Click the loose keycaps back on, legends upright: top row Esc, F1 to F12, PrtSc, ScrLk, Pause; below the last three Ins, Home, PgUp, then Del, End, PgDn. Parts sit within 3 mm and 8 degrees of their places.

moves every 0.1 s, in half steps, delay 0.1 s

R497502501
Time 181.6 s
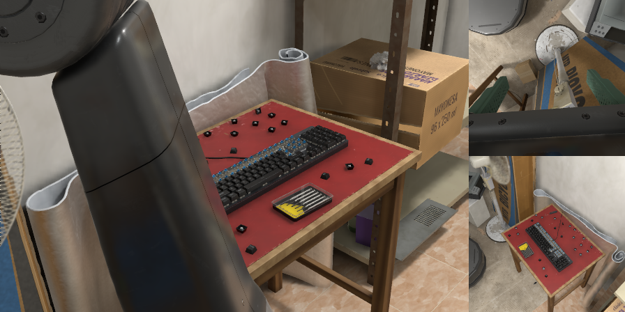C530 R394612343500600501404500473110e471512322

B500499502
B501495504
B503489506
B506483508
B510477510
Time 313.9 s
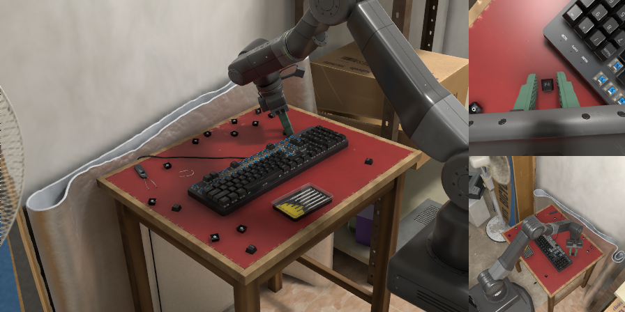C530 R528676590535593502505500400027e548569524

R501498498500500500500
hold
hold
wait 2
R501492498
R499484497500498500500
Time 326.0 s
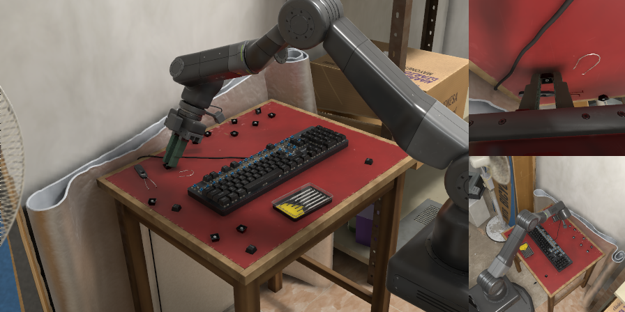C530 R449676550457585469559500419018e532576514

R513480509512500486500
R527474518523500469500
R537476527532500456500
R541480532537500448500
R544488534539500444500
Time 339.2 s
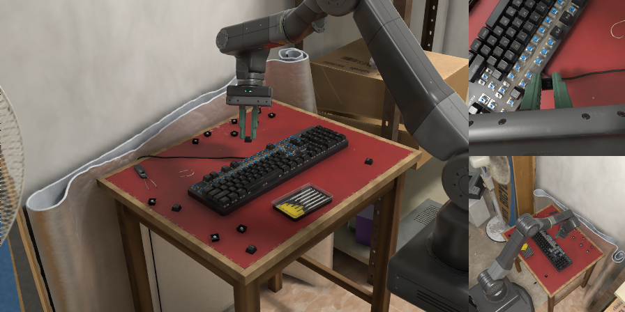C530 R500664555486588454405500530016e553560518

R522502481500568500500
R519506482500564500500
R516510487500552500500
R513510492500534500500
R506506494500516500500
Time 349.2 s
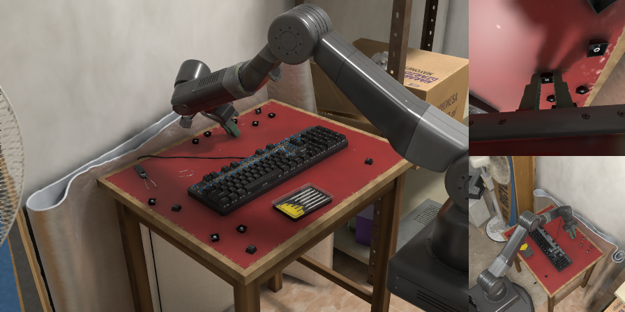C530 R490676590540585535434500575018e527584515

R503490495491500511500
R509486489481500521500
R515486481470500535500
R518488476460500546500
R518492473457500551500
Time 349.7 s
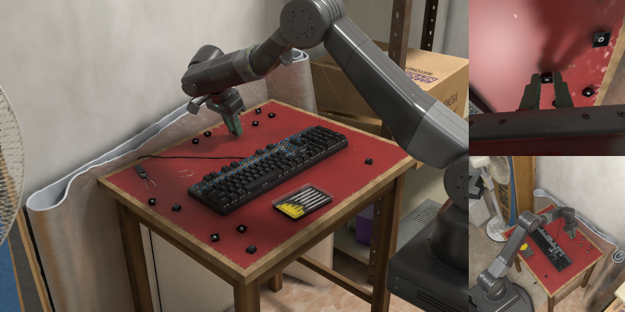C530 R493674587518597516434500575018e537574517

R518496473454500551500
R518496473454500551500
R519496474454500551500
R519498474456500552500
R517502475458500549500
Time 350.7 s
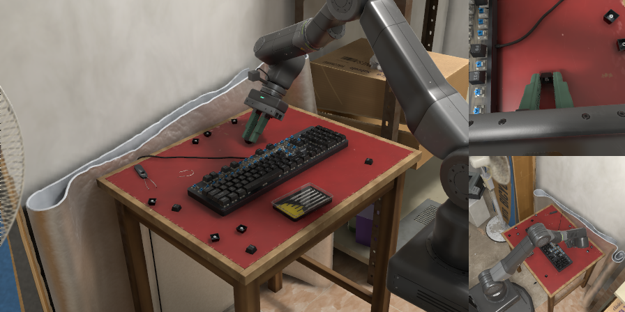C530 R499676576452577457434500575018e558571535

R501500498
hold
hold
R501498498500500500509
hold
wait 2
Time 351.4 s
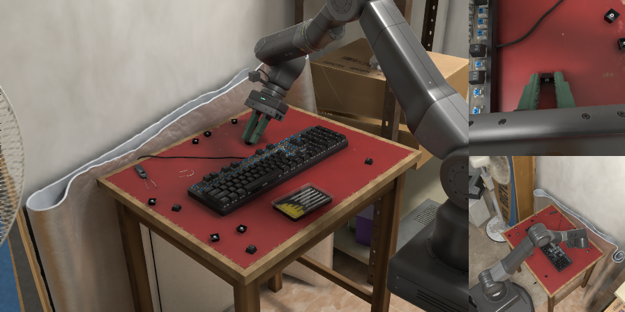C530 R500676576452576457434500575027e559571535

R501498498506500494500
R501494498517500482500
R501492496528498468500
R501492496539498456500
R499494497544500448500
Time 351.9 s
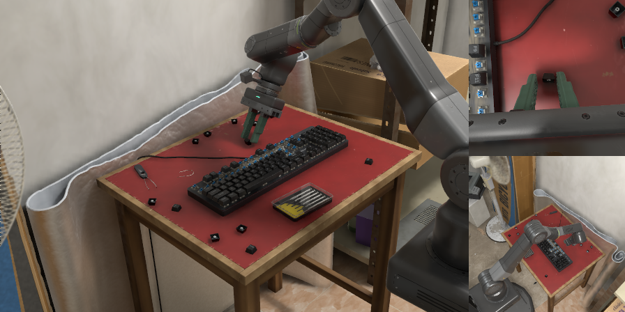C530 R500675576470591473433500574027e554566526

R498494499548500446500
R499498497551498445500
R499498497551498445500
R499500497551500445500
R501504498549500444500
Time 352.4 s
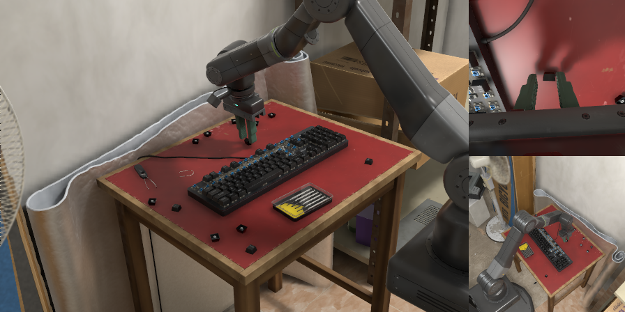C530 R499674576519597516433500574027e541565511

R500506500544498452500
R500508500532498466500
R503506499519500482500
hold
R503498499501500498500
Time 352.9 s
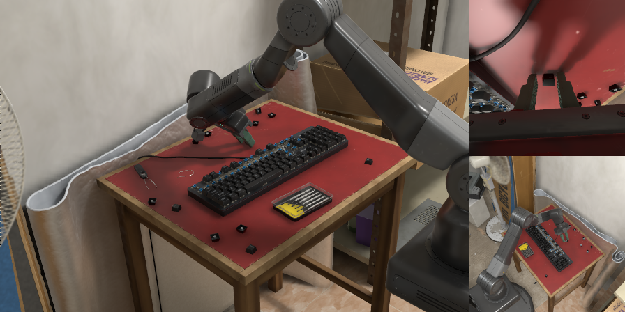C530 R499676576542582539433500574027e531573506

hold
hold
R501500498500500500489
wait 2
R502498501
hold
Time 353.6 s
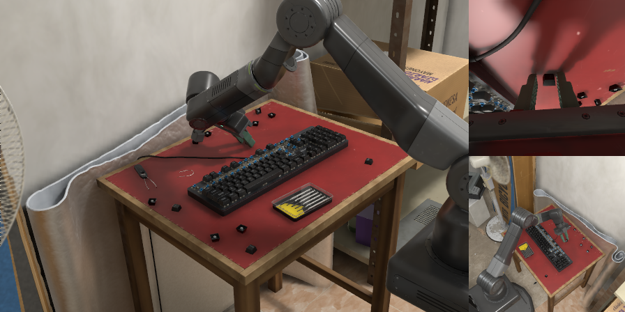C530 R499676576543581539432500574021e531573506

hold
R503496499498500503500
R503490499491500511500
R503488499480500523500
R503488499466500537500
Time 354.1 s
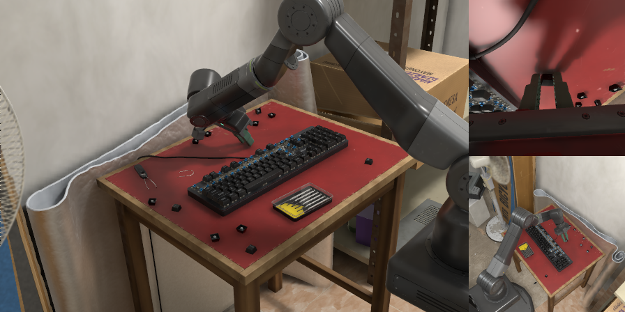C530 R499675576538585535432500574017e534570507

R503492499456500548500
R502492501453500553500
R502494501453500553500
R500496500452500554500
R500498500450500553500
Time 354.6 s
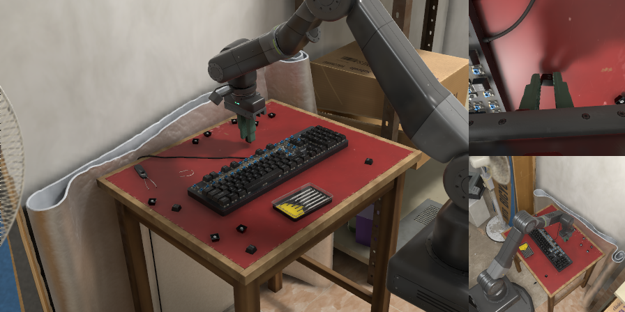C530 R499674576496600497432500574017e549563518

R500500500451500552500
R500502500454500551500
R501504498455500549500
R503508499463500541500
R503510499477500523500
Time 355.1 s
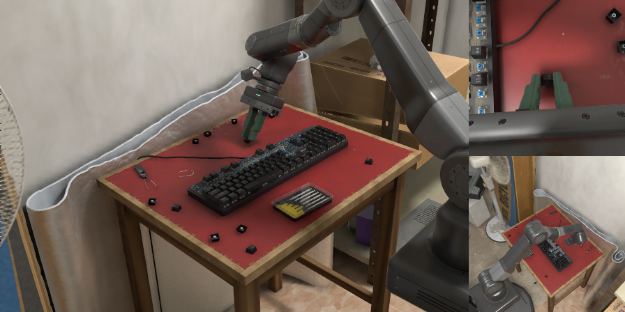C530 R499674576454578458433499574017e559571535

R502508497489500509500
R501502496
hold
hold
R499502497500500500510
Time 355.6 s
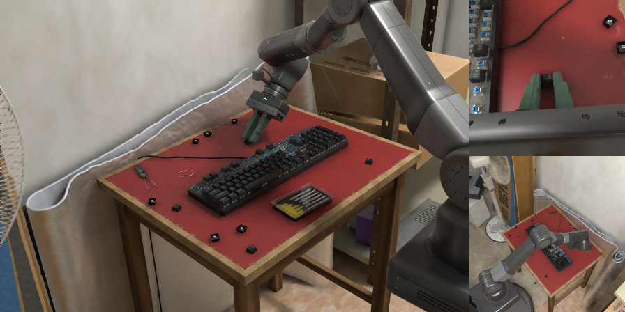C530 R499676576448571453433500574017e559573537

hold
R501500498
hold
hold
hold
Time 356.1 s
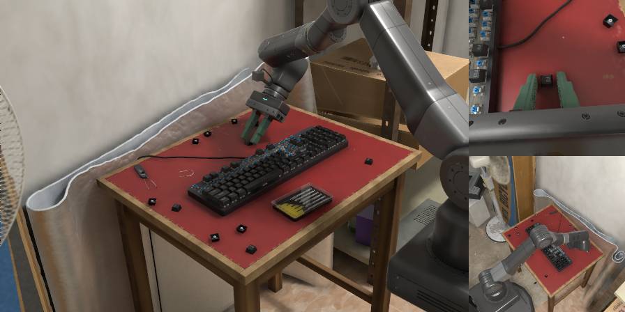C530 R499676576448571453433500574027e559574538

hold
hold
R498498496511502488500
R497498493520504477500
R497496491525504473500
R499498494525504473500
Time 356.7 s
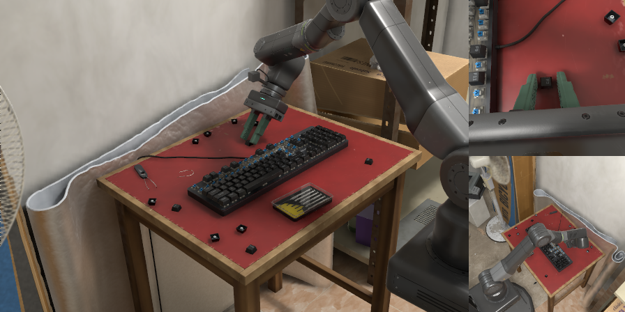C530 R499676576455580461434500575027e557569531

R498498496517502482500
hold
hold
hold
hold
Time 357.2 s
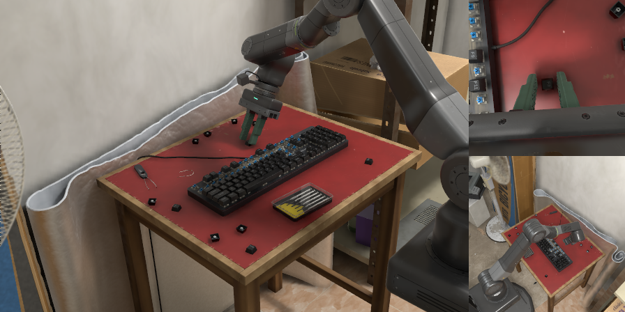C530 R499676575463588469435500576027e555567528

hold
hold
R499500497
hold
hold
hold
R501498498500500500486
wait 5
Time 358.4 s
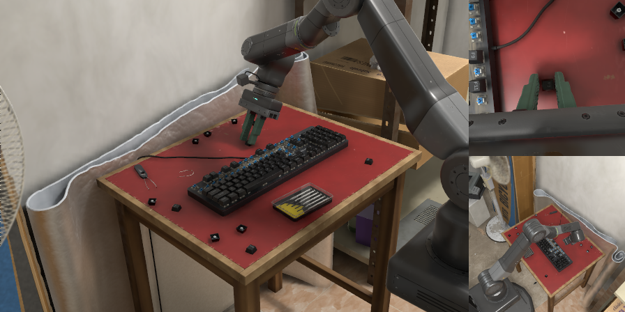C530 R499676575463588469435500576015e555567528

R501494498
R501488498
R498480489
R489472469
R478466440
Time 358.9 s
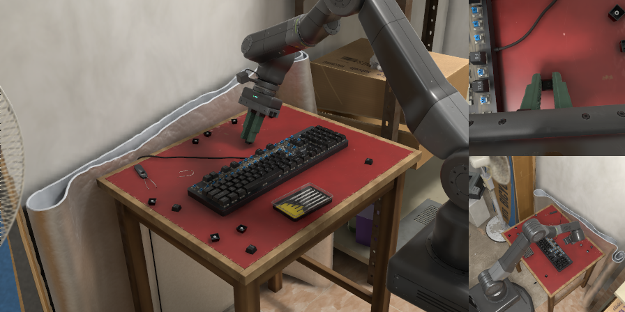C530 R498674574463588469435500576015e556565527

R466460410500498500500
R459464391
R455470384
R455482384498498499500
R455492384
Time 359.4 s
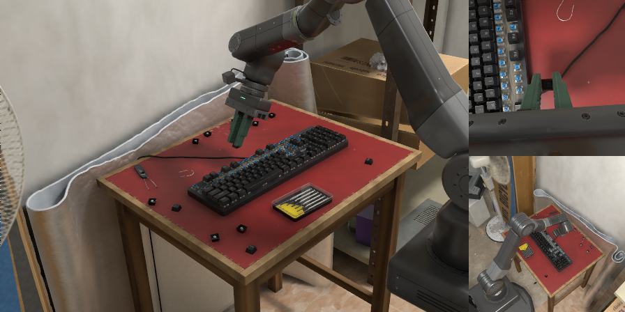C530 R488665548464588469434500575015e554553507

R464502399
R475510428
R488512461500498500500
R496506485
hold
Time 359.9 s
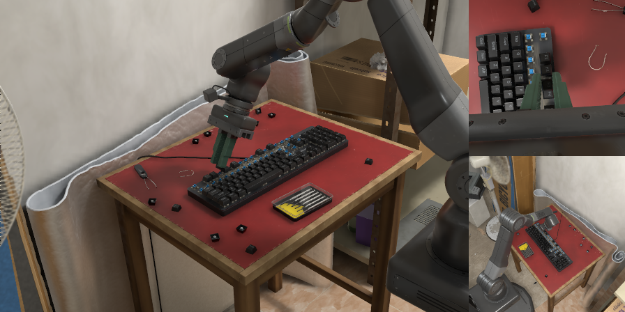C530 R480666528465588468433500574015e551551499

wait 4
R502498501
hold
hold
hold
R501502498
R500506500
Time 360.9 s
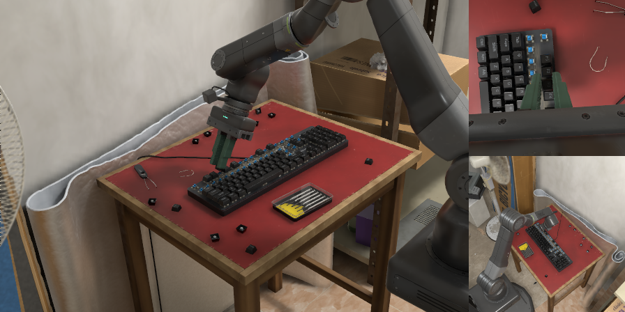C530 R480666529465588468433500574015e551551499

R502510501499502502500
R502512501
R503510499
R501506498
hold
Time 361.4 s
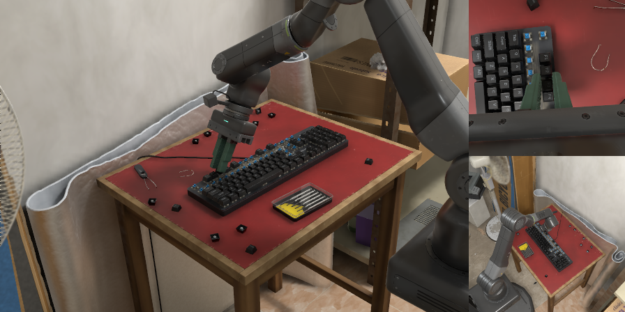C530 R480669529464587468434500575015e550553501

hold
hold
R501498498500500500504
hold
hold
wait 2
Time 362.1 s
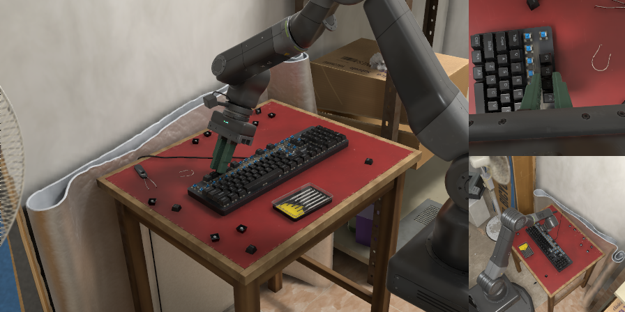C530 R480669529464588468434500575019e550553501

hold
R503496499
R503492499
R500488500
R500486500
R501490498
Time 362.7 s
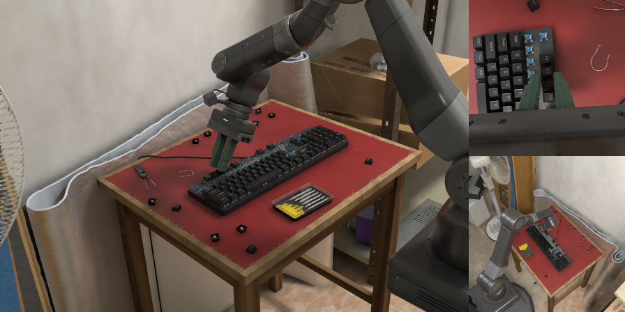C530 R480668529464588468434500575019e551552500

hold
hold
hold
R502498501500500500481
hold
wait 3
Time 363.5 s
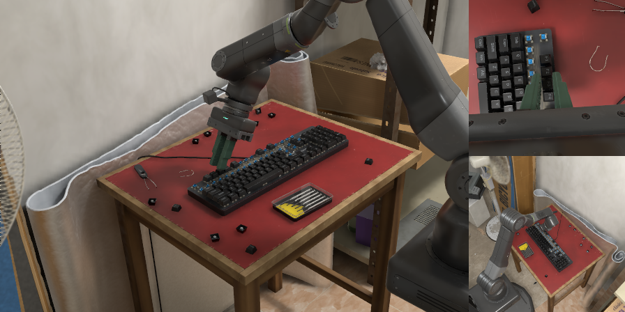C530 R480667529464588468434500575000e551552500

hold
R501502498
R501506498
R501512498
R503518499
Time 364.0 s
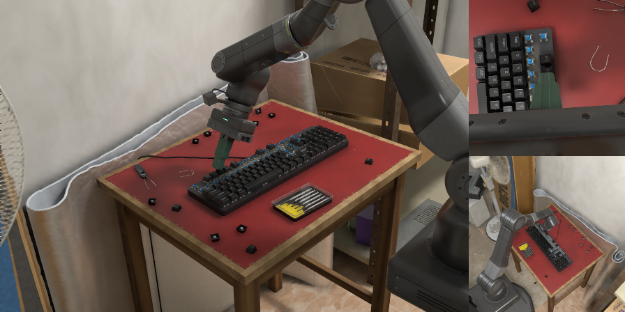C530 R480668529464588468434500575000e551552500

R503520499
R503520499
R503516499501500498500
R501504498
R501494498
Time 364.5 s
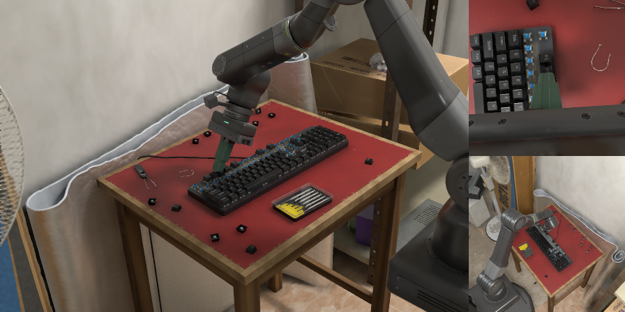C530 R480669529464587468434500575000e550553501

R503482499
R503478499
hold
R501496498
hold
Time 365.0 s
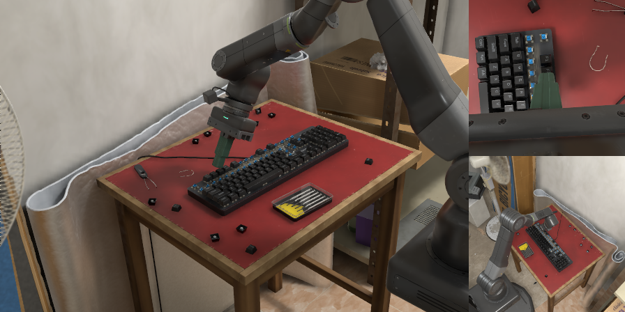C530 R480667529464588468434500575000e551551500

hold
R488490482500492500527
R471482464500482500500
R450484438500470500500
R433494420500462500500
R424510411500458500500
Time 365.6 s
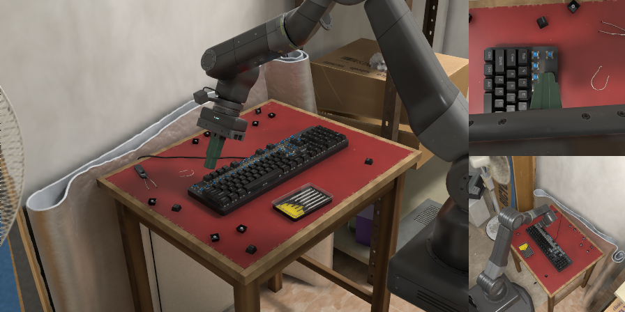C530 R474664521469588464425500566000e548552496

R429524415499460502500
R446530433499468502500
R464526457501478503500
R484516480
R497504493500498500500
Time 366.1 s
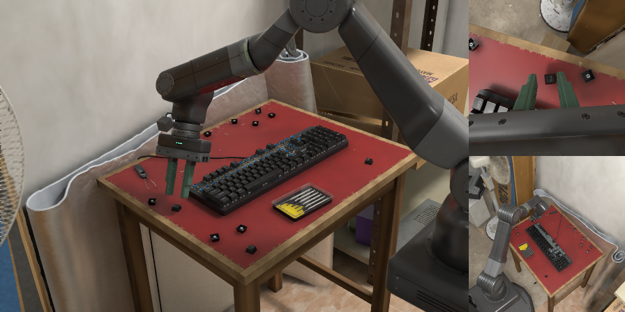C530 R457671502482588456408500538027e533562490

hold
hold
R502510501
R502520501499498502500
R502524501
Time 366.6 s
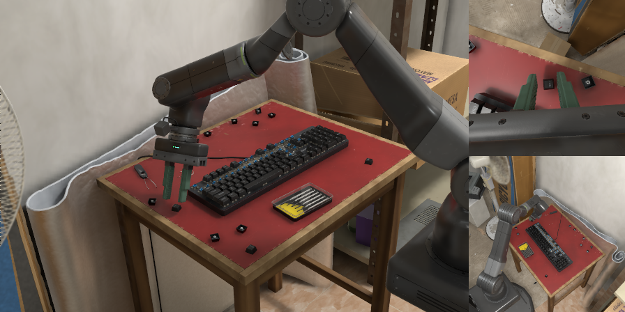C530 R457672501482588456408500538027e532564491

R502518501500498500500
R503510499
hold
hold
hold
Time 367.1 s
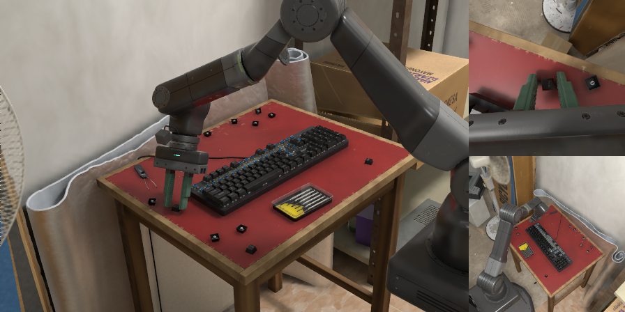C530 R457676502483588455407500537027e531565491

R501498498500500500486
hold
hold
hold
hold
hold
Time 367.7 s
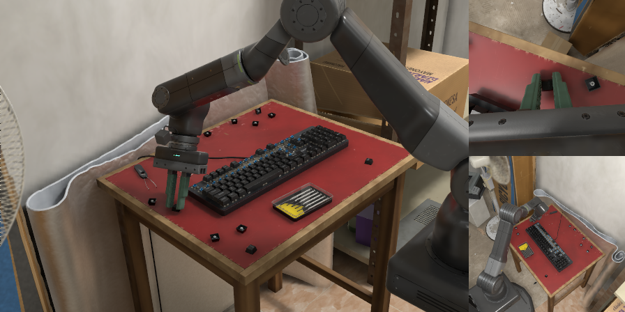C530 R457676501483588455407500537016e530565491

R502494501
R502488501
R507474504
R514460512502502501500
R530444527502506501500
R550430548500510500500
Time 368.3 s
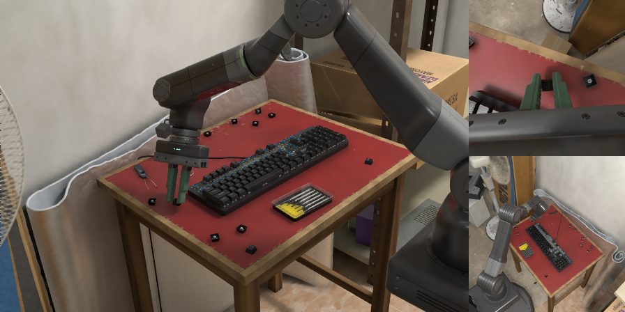C530 R459670503482588456407500538016e535560491

R565428565499512502500
R576440574499514502500
R582454579500516500500
R584464582499516497500
R586472584498518499500
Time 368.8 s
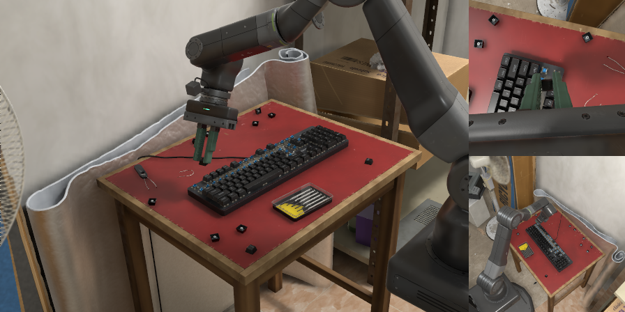C530 R477654522476588458413500550016e552550497

R588482585500518500500
R588490585500518500500
R587498586501518498500
R587508586501518498500
R586518584500516500500
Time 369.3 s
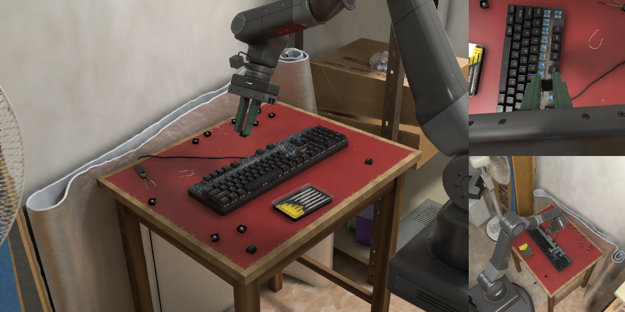C530 R498651543470587462422500562015e563547504

R579534579500516500500
R574552573501516498500
R559558556501512498500
R536552533502508501500
R516534513
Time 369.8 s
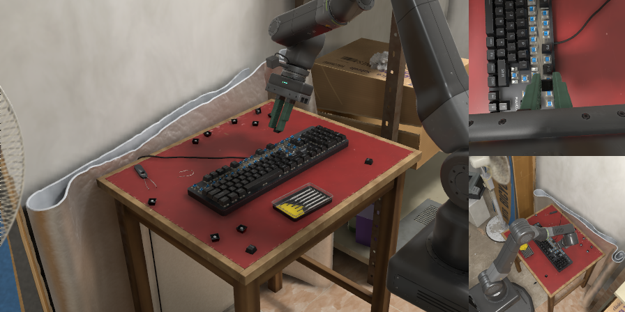C530 R518662563465587466431500573015e569551517

R507514504
R503502499501500498500
hold
R499498497
R498500499
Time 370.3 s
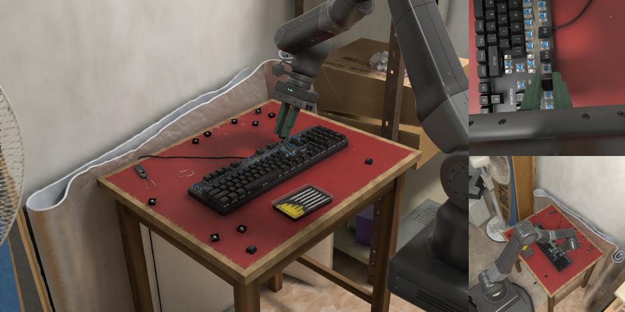C530 R520667565464588467433500574015e569552519

R499504497
R501508498
R501510498
R501510498
R501508498
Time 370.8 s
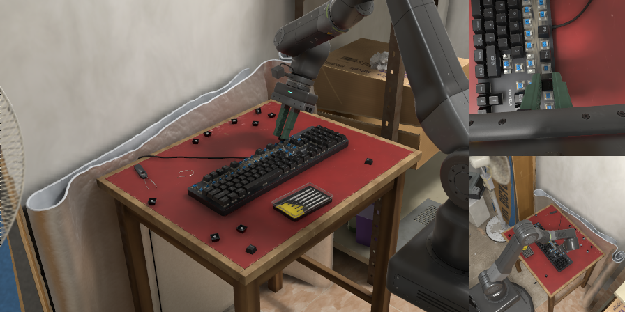C530 R520669565464588468432500574015e568553520

R501504498
hold
hold
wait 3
R499498497
hold
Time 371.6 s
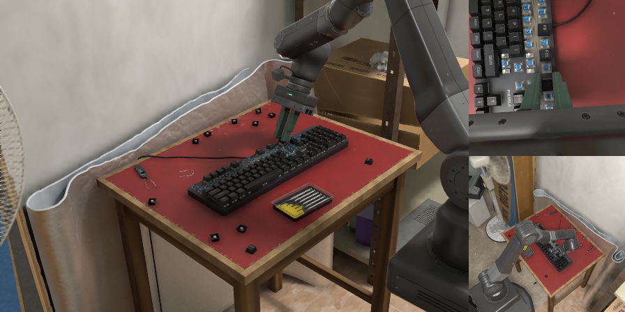C530 R520669565464588467433500574016e568554521

R501500498
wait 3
R501498498500500500504
hold
R501496498
R501492498
R501488498
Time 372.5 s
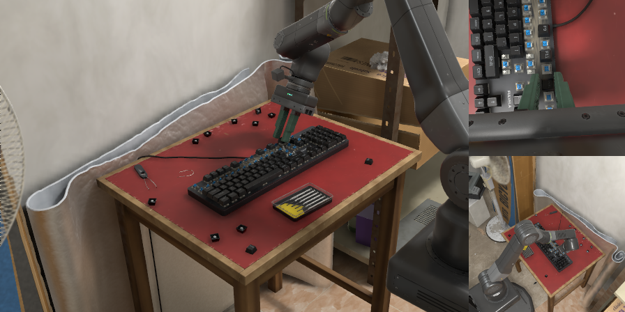C530 R520669564464588467433500574019e568553520

R500486500
R500490500
hold
hold
R499498497500500500481
hold
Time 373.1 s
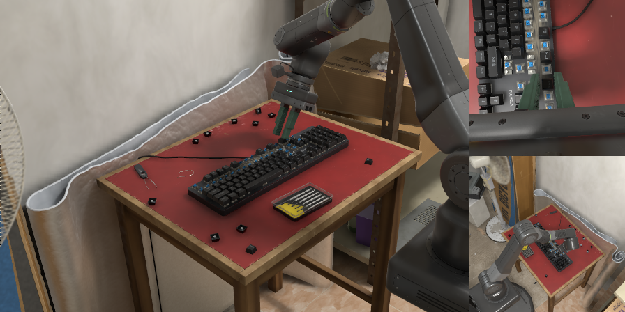C530 R520667565464588467433500574019e568553520

R501498498
hold
hold
R501504498
R501510498
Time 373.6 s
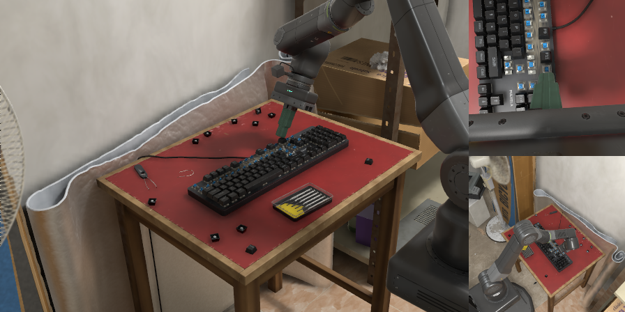C530 R520667565465588467433500574000e568553520

R501516498
R501520498
R501518498
R499520497
R499510497
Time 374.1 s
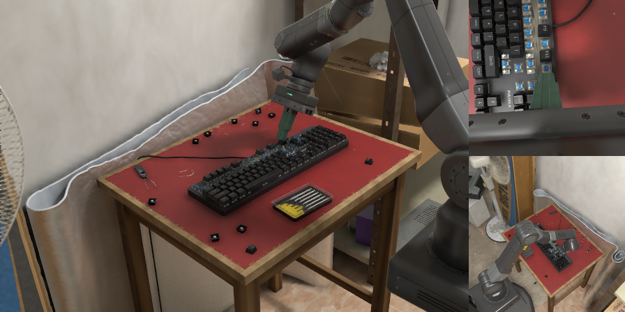C530 R520669565464587468433500574000e568554521

R499500497
R499488497
R501480498
R501482498
hold
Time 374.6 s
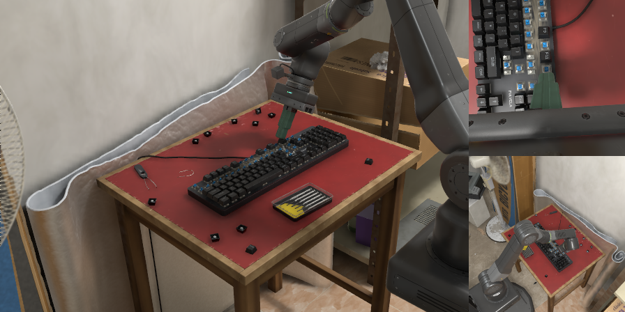C530 R520667565465588467433500574000e568553519

hold
hold
R496494514508494491527
R489490531518486483500
R480492549529478474500
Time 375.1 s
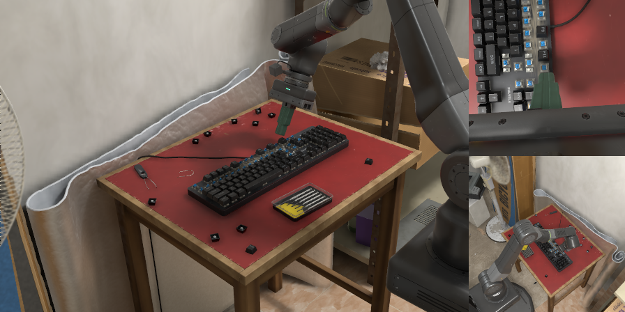C530 R519666567469590470430500572000e568553519

R475496563539472466500
R471500572545468465500
R472504575548468467500
R475508574552468469500
R475508574555468472500
